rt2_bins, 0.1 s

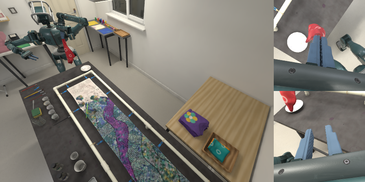R 362 -246 1017, 53 75 -40, 82 -58 1, 24. L 438 134 1236, 27 -32 -91, -76 -65 0, 2. Base. Camera 1933 308 1830, -57 31 -76, 44 90 3

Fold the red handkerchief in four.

0 128 128 128 128 128 128 199 128 128 128 128 128 128 249 127 134 129
